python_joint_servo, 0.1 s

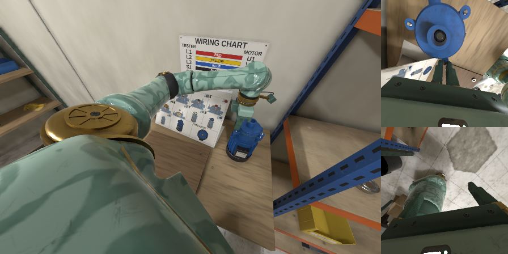R joints -10 43 -19 127 69 -114 81, 258 -288 -13, 0 -1 -100, -12 -99 1, 110. L joints 76 48 -66 100 123 -126 45, 484 263 215, -1 0 -100, -74 -67 1, 9. Torso joints 361. Base. Head 55 46. Camera 104 66 599, 40 57 -72, 82 -57 0
right.servo_j([-0.180, 0.750, -0.331, 2.217, 1.205, -1.981, 1.415])
right.gripper.move(0.110)
left.servo_j([1.329, 0.843, -1.156, 1.753, 2.154, -2.198, 0.790])
left.gripper.move(0.009)
torso.move(0.361)
base.move(0.000, 0.000, 0.000)
head.move(0.961, 0.803)

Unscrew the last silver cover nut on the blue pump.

right.servo_j([-0.178, 0.751, -0.331, 2.217, 1.207, -1.983, 1.416])
left.servo_j([1.395, 0.859, -1.249, 1.757, 2.145, -2.115, 1.251])
left.gripper.move(0.000)
base.move(0.000, 0.000, -0.001)
